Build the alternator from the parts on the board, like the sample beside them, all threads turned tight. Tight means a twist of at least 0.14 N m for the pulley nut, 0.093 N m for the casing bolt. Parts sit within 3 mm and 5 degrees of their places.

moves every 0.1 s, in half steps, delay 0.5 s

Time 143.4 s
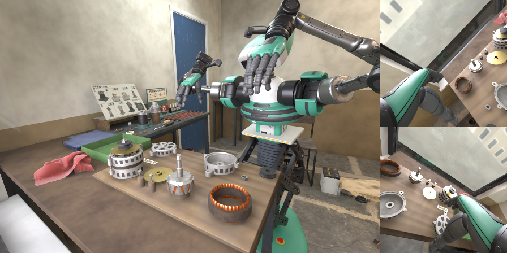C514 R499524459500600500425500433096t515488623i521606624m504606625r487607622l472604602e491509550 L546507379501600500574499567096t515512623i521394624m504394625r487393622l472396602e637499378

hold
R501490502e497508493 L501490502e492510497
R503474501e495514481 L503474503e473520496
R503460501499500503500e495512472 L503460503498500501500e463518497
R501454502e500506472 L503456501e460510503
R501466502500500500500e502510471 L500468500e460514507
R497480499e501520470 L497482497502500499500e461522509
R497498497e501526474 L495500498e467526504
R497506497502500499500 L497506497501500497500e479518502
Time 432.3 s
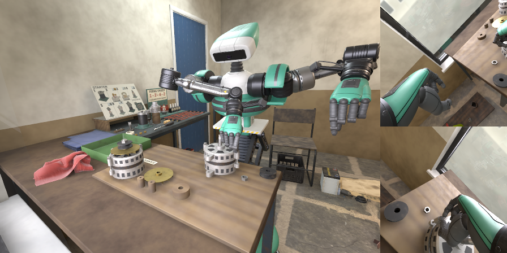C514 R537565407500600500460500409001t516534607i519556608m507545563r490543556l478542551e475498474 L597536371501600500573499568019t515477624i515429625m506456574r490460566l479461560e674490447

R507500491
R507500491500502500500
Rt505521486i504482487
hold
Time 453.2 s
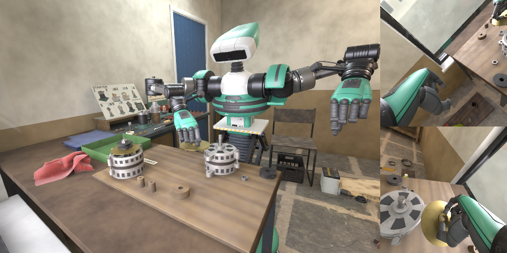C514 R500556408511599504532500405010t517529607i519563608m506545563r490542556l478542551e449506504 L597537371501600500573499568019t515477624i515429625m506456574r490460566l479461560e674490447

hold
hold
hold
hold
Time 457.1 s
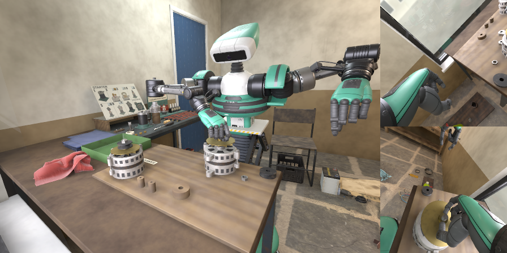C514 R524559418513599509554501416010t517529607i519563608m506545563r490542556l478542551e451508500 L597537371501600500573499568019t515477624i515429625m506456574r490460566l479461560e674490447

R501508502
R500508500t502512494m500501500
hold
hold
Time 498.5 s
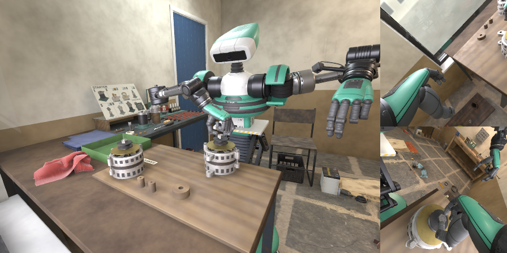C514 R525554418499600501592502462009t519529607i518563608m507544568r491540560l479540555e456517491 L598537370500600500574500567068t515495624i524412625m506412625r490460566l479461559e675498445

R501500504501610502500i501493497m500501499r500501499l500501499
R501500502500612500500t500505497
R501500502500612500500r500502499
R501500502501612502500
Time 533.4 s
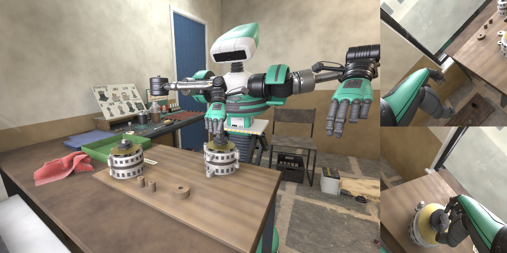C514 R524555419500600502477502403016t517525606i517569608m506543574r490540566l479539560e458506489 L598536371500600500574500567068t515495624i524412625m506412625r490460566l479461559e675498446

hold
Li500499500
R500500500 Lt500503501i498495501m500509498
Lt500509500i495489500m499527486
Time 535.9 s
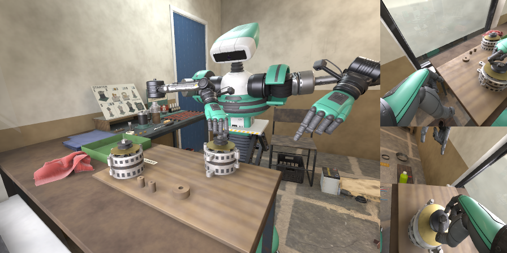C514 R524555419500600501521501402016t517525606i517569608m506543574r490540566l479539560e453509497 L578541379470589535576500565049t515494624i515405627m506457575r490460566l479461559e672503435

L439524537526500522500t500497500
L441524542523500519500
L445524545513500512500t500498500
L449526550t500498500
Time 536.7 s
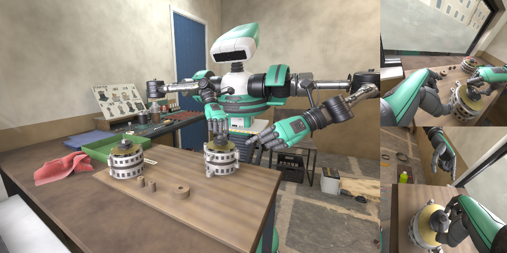C514 R525555419500600501521501402016t517525606i517569608m506543574r490540566l479539560e453509497 L550548392446553565577499564043t515486625i516399625m506457575r490460566l479461559e664511423

L475522529t500499500
L485520521
L490514513t500499500
L494508507i500503501m500500499
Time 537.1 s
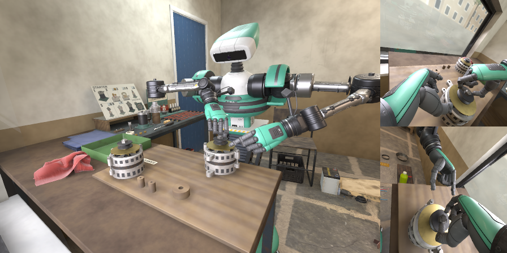C514 R524555419500600501521501402016t517525606i517569608m506543574r490540566l479539560e453509497 L540553403445550567577500564042t515484625i516399625m506457575r490460566l479461559e661514420

L499504503t500493499i500510502m500500497r500500498l500500498
Lt500499500i500503500m500499500r500500501l500500501
Lt500499500i500500499m500500501r500500501l500500501
Lt499500500i500499498
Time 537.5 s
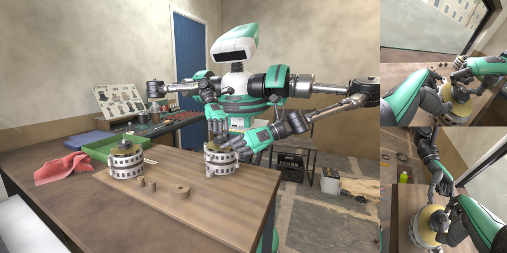C514 R524555419500600501521501402016t517525606i517569608m506543574r490540566l479539560e453509497 L535558410445550567577500564040t515483625i516399625m506457575r490460566l479461559e659517418

Lt500499500i500503499
L500504500t500499500i499505500
L500508500t500499500i499507500
L500510500t500499500i500506500
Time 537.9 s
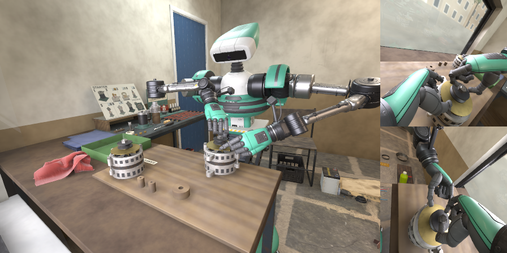C514 R524555419500600501521501402016t517525606i517569608m506543574r490540566l479539560e453509497 L534559411445550567577500564033t515479624i516406627m506456573r490460565l479461559e658518417

L500510500t500499500i500505500
L500510500i500506500
L499508503t498498500i500506500
Lt496498500i500505500
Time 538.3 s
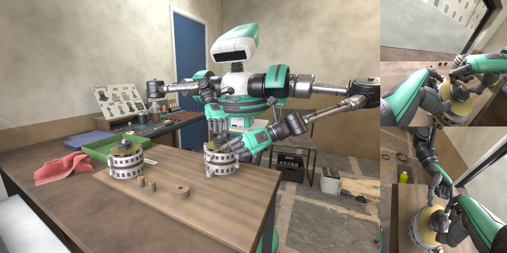C514 R524555419500600501521501402016t517525606i517569608m506543574r490540566l479539560e453509497 L534559411445550567577500564032t515479624i515408625m506457574r490460566l478461560e658518417

Li500505500
Lt495498500i500505500
Lt495498500i500505500
Rt500502500i500499500 Lt495497500i500505500
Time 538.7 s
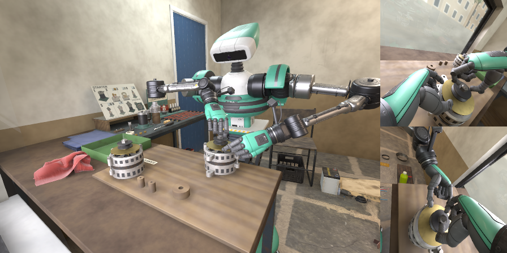C514 R525554419500600501521501402016t517525606i517569608m506543574r490540566l479539560e453509497 L534561410445550567577500564028t519479624i515415625m506457574r490460566l478461560e658518417

R498500501500502500500t500505500i500495500 L499506503i500505500
R496500501500504500500 L499508503t495496500i500505500
R496500501500504500500t501503500i501495500 L499510503t495495500i500505500
Ri501495500 Li500506500
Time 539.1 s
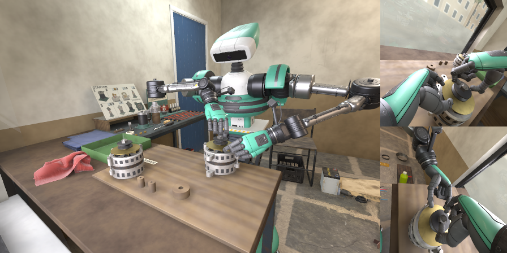C514 R525555419500600501521501402016t517525606i517569608m506543574r490540566l479539560e453510497 L534561410445550567577499564023t520477624i515422625m506457574r490460566l478461560e658518417

Rt500501500i500495500 Lt494495500i500506500
Rt499500500i500499500 Lt493494499i500507499
Rt500505498i501494497m500500499r500500499l500500499 L498510505t493493499i500508499
Rt502513493i503487492m500500497r500500497l500500498
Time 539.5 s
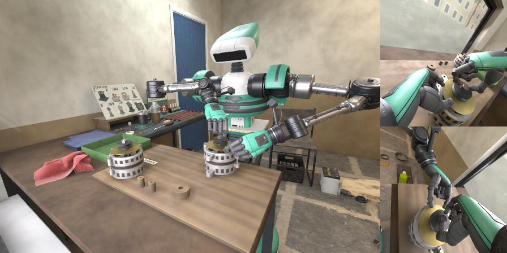C514 R524555419500600501520501402010t517529606i517565608m506543574r490540566l479539560e453509497 L534561410445550567577500564021t520476625i515424626m506457574r490460566l478461560e658518417

Rt502520489i504481488m500500497l500500497 Lt493494499
R500500500500502500500m500500497r500500497 Lt492494499i501507500
R500500500500512500500t502521488i504479487m500500497r500500497l501501497 Lt492494499
R498500501500526500500m500500497r500500497 L498510505i501508499
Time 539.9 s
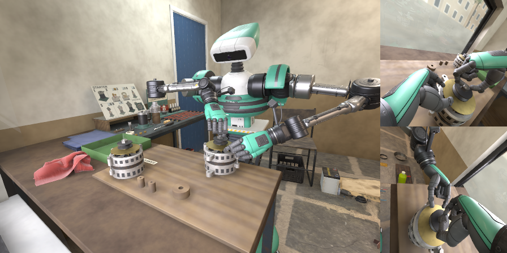C514 R524554419500600501519501402008t517529607i518562608m506543574r490540566l479539560e453509497 L534562410444550567577500564017t522473625i515426626m506457574r490460566l478461560e658518417

R498500501500534500500m500500497r500500497l501501498 Lt492494499i501510499
R498500501501536502500t504521488m500500497r500500497l500500498
R496500501500530500500 Li501509499
R496500501500520500500m500500497r499501498l500500498 Lt491495499i501510499
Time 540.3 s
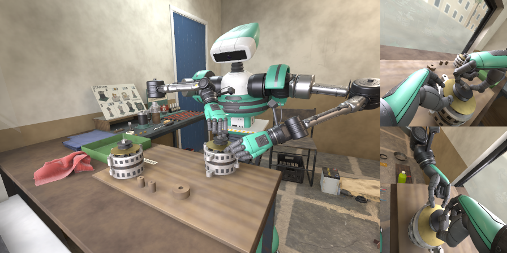C514 R524555419500600501519501402008t518530607i518563608m506543570r490540563l479539557e453509497 L534562410444550567577500564014t523471625i514427626m506457574r490460566l478461560e658518417

R496500501500514500500 L496510506t491495499i501504499
R496500501500514500500e505490491
R496500501500514500500t507521488m500502499r500501499l500501499 Lt491495500
R496500501500514500500 Lt491496500
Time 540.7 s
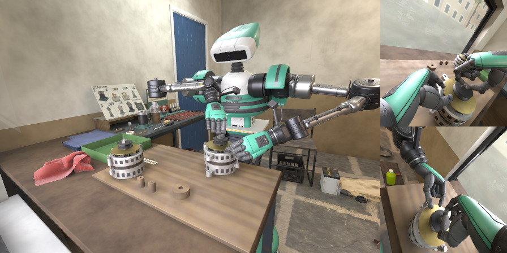C514 R525554419500600501498501400007t514530607i518563608m506543566r491540559l479540554e455509494 L535562410444550567577500564010t524468625i514430626m506457574r490460566l478461560e658519417

R494500502500514500500 Lt490496500i500504499
R498500501500498500500r500502499l500501499 Lt490495499
Lt490494499
Li501504499
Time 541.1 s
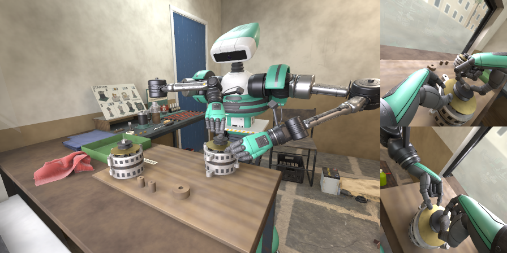C514 R525554419500600500486500401007t514530607i518563608m506543564r490541557l479540552e456508491 L534562410444550567577500564008t524466625i515430626m506457574r490460566l478461560e658519417

Lt491495500
Lt491494497i501510498m500500499r500500499l501500499
Rt505517491i503484491 Lt491494497i501511498m500500497r500500498l501500498
Rt502506498i501494498 Lr500500497l500500497
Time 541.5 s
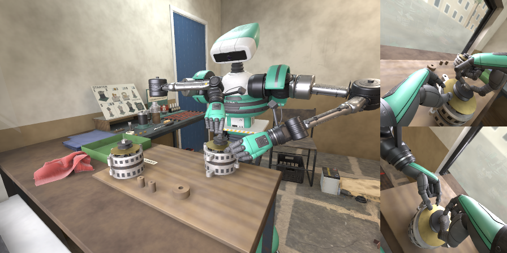C514 R525554419500600500481500402008t515530607i518562608m506545563r490542556l478541551e457507490 L534562410444550567577500564005t525463625i514429626m506457574r490460566l478461560e658519417

Rt500499500i500501500 Lm500500497
Rt500498500 L500510506r500499498
Rt500497500i500502500
Rt500496500i500504500m500500501r500499501l500500501
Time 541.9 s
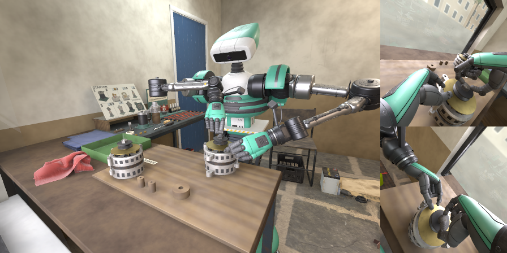C514 R524554419500600501483500401008t515530607i518562608m506545563r490543556l478542550e456508491 L534562410444550567577500564002t525460625i515429626m506457574r490460566l479461560e658519417

Rt500496500i499506500m500499505r500498504l500498503
Rt501497499i499505499m500500506l501497504 L500510506499502498500
Rm500500506r500499507l501499504
Rm500500505r500499505l501500502
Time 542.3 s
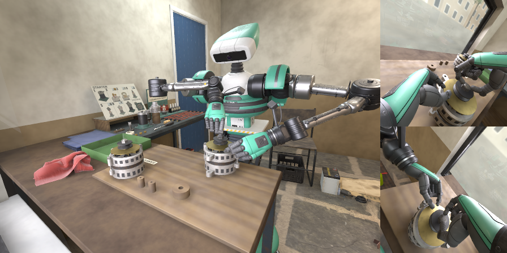C514 R524554419500600501483500402009t515529607i518563608m506545563r490543556l478542550e456508491 L534563410444550566577500564000t525457623i514431625m506456570r490460563l478461557e658519417

Rt501500500m500499505r500499504l500500502
Ri500499500r500500502
Rr500500502l500500502
hold
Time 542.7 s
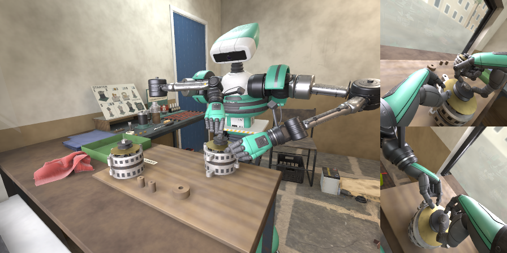C514 R524554419500600500483500402017t516525607i517569608m506544567r490541559l478540553e456508491 L534563410444550566577500564000t525457623i514431625m506456570r490459562l478461557e658519417

Rl500500502
hold
R500500500500492500500
R500500500500458500500l501500501
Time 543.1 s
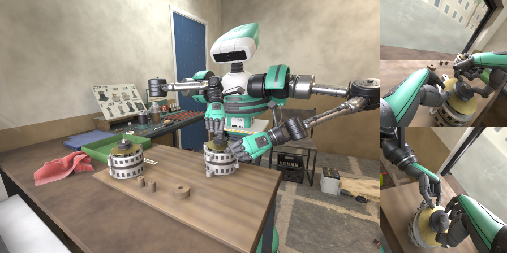C514 R524554419500600500483500402017t517525606i517569608m506544574r490540565l478539556e456508491 L534563410444550566577500564000t525457623i514431625m506456570r490459562l478461557e658519417

R500498500500426500500
R499498498497440499500
R499498498497472499500
hold
hold
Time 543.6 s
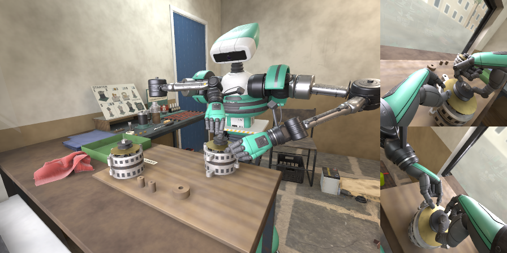C514 R525554419500600501487500401016t517525606i517569608m506544574r490540566l478539559e456508491 L534563410444550566577500564000t525457623i514431625m506456570r490459562l478461557e658519417

hold
L500512504
hold
hold
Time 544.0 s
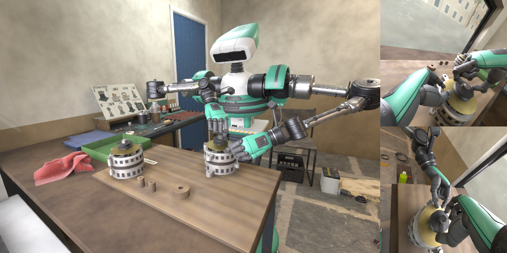C514 R525554419500600500521500402016t517525606i517569608m506544574r490540566l479539559e453510497 L534563410444550566577500564000t525457623i514431625m506457570r490459562l478461557e658519417

hold
hold
R498500501500504500500t501505500i501495500 L500512506
R496500501502506499500
Rt500504500i500495500
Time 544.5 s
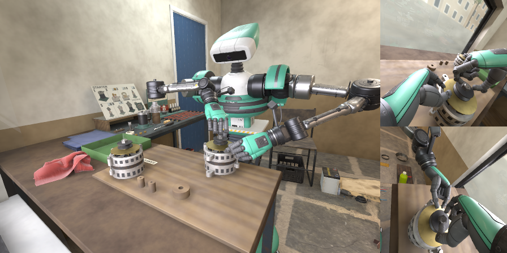C514 R525554419500600500521500402016t517525606i517569608m506544574r490540566l479539559e453510497 L534563410444550566577500564000t525457623i515431625m506457570r490459562l478461557e658519417

R497500499500502500500t500502500i500495500
Ri501495500 L498514507
Rt500504497i501493496m500500499r500500499l500500499
Rt501513494i503487492m500500497r500500497l500500497
Rt502519490i504482488
Rm500500497r500500497l500500498
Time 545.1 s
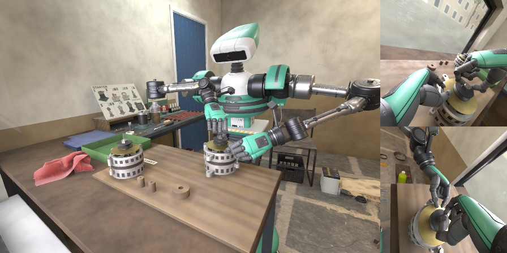C514 R524554419500600501519501402010t518529606i518564608m506544574r490540566l479539559e453510497 L534563410444550566577500564000t525457623i515431625m506457570r490459562l478461557e658519417

R500500500500502500500t501521489i504479487m500500497r500500497l501500498
R498500501500514500500t502521489m500500497r500500497l501501498e504490494
R498500501500526500500m500500497r500500497l500501498
R498502501500534500500
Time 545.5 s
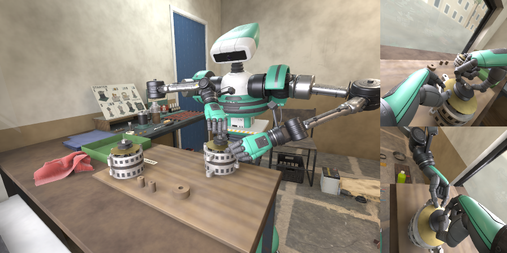C514 R524554419500600501518501402009t518529607i518563608m506544572r490540564l479540557e453510497 L534563410444550566577500564000t526457623i515431625m506457570r490459562l478461557e658519417

R498502501500536500500m500500497r500501497l500500498
R498502501500536500500
R498502501500536500500m500500497l500501498 Lt490496499i502510498m500500499r500500499l500499499
R498502501502536499500m500501498r499501499 Lt490495499i502511498m500500498r500500498l500499498
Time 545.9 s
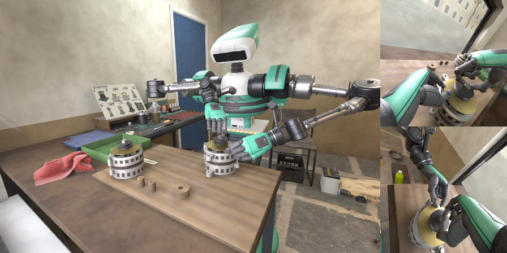C514 R524554419500600501511501401009t517530607i518563608m506544568r491540560l479540555e453509496 L534563410444550566577500564000t526457623i515431625m506457570r490459562l478461557e658519417

R496502501502538499500e518488476 Lt490494498i502513497
R496502501500538500500
R496502501501536502500t507521488r500501499 Lt491493497i502515496m500499498r499499498l501500499
R498500501500498500500 L500512506
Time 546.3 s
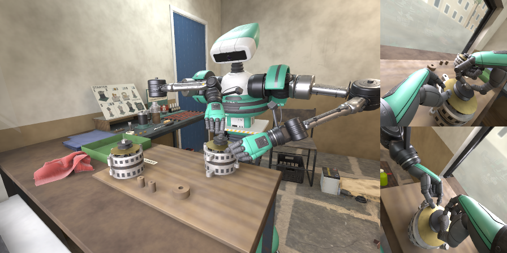C514 R524554419500600500486500401008t514530607i519562608m506544565r491541557l479540552e455508492 L534563410444550566577500564000t526457623i515431625m506457570r490459562l478461557e658519417

Lt491493498i502516496m500499498r500499498l500499498
Lt491494498i502516496m500500498
Lt491494498i502517495r500499498
hold
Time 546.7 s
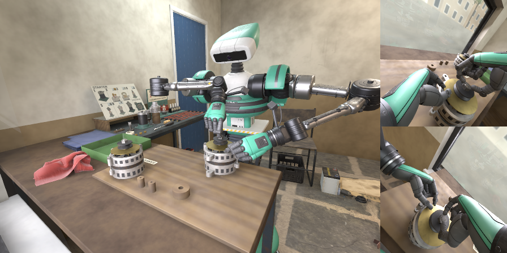C514 R524554419501600500461500408008t514530607i519562608m506545563r490541557l478542552e459506487 L534563410444550566577500564000t526454622i515432625m506456568r490459560l478460555e658519417

Rt506518491i503482490r500501500 Lt491492496i503518494m500500498l500500499
Rt503508496i501492496
Rt500499500i501500500r500499500 L501512508
Ri501501500r500499500 L501512508
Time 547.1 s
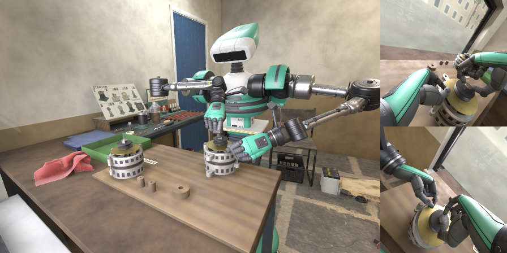C514 R524554419501600500465500406008t515530607i519562608m506545563r490542556l478542551e459507488 L534563410444550566577501564000t526450620i515434625m506455565r490458558l478459553e658519417

Rt499498500i500502500 L501512508t492499500m500499500r500499499l500499499
Rt500497500i500505500m500500501r500500501l500500501 L501514508
Rt501495500i499506499m500499505r500500503
Rt502497499m500498507r500499503l501498505
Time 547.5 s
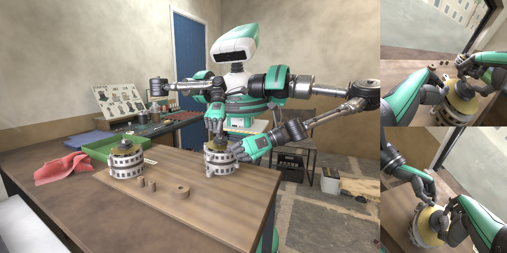C514 R524554419501600500465500406008t515530607i518562609m506545563r490543556l478542551e459507488 L534564409444550566577501564000t526444618i516438624m506456563r490457557l478459552e658519417

Rm500499507r500499507l500499504
Ri499501500m500500506r500499505l500499502
Rr500500504l500500502
Rr500500502
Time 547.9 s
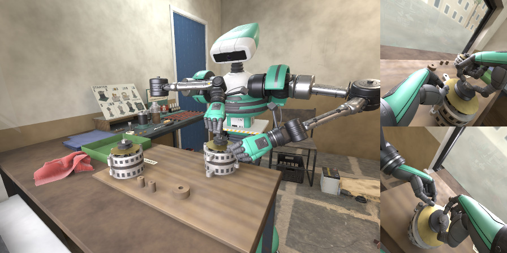C514 R524554419501600500465500406013t515527607i519566608m506545564r490542557l478542552e459507488 L534564410444550566577501564000t526444617i516438624m506455563r490457556l478458551e658520417

Rr500500502
Rl500500502
hold
hold
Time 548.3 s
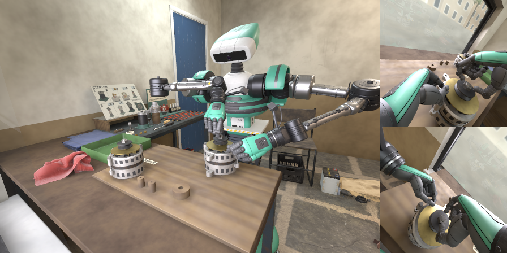C514 R524554419501600500465500406016t517525606i517569608m506543573r490540564l478540556e459507488 L534564410444550566577501564000t527443617i516438624m506455563r490456556l478458551e658520417

R500500500500498500500l501499501
R500500500500474500500
R500500500500444500500m500500501
R500498500499426498500e469508547
R499498498499422498500
R499498498497420499500
R499500498497422499500
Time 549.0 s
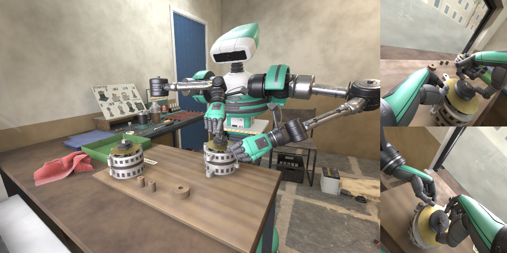C514 R524554419501600500467500406016t517525606i517569608m506543574r490540566l479539559e459507488 L534564410444550566577501564000t527443617i516439624m506455563r490456556l478458551e658520417

R499498498497446499500
hold
hold
hold
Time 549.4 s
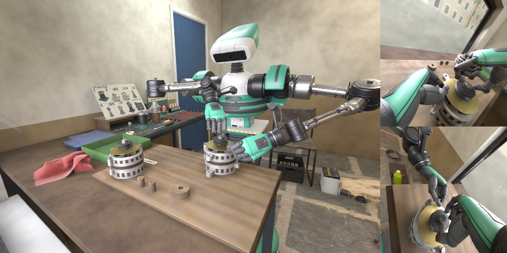C514 R524554419500600501517501402016t517525606i517569608m506543575r490540566l479539560e453509495 L534564410444550566577501564000t527443617i516439623m506455563r490456556l478458551e658520417

R498502501500502500500t501504500i501496500
R498502501500504500500t501505500i501495500
Ri501495500
Ri500495500
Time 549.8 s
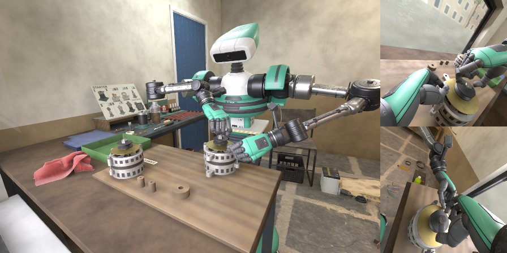C514 R524554419500600500547500412016t517525606i517569608m506543575r490540566l479539560e451511499 L534564410444550566577501564000t527443617i516439623m506455563r490456556l478458551e658520417

R500500500501502502500i500495500
Rt500502500i499500500
Rt500503500
Rt500504500
hold
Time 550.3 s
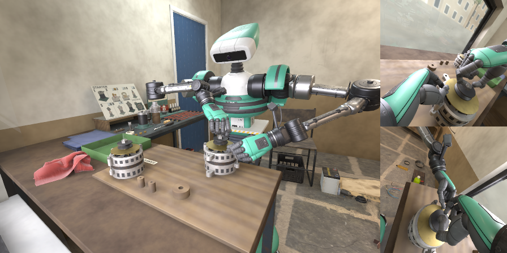C514 R524554419500600500545500411010t517529606i518565608m506543575r490540566l479539560e451511499 L534564410444550566577501564000t527443617i516439623m506455563r490456556l478458551e658520417

R500500500499502498500t500503501
R500500500499514498500t500502500
R498500501500528500500t500500499i500496499m500500499e501488497
R500502500500536500500t501508495i502489495m500500497r500500498l500500498
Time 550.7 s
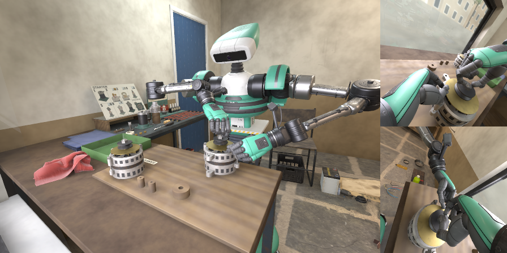C514 R524554419500600501545501411007t518531606i518563608m506543575r490540566l479539560e451511499 L534564410444550566577501564000t527443617i516439623m506455563r490456556l478458551e658520417

R500502500502538499500t502516490i503483490r500500497
R500500500502536499500t503518489i504484490m500500497l501500497 L499514509
R500500500501536502500t503519489i501484490m500500497r500500497
R502500499501536502500i499484490m500500497r500500497l501500497
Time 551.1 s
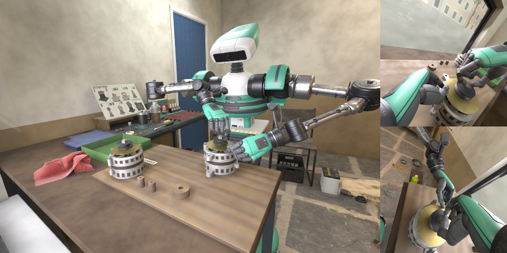C514 R524554419500600500539500408004t517534606i518564608m506543575r490540566l479539560e451511499 L534564410444550566577501564000t527443617i516439623m506455563r490456556l478458551e658520417

R499502498500538500500i503483489m500500497e512488480
R499502498500538500500t505519488m500500497r500500497l500500498
R500502500500538500500m500500497l500500498
R500502500503536501500m500500497r499501497
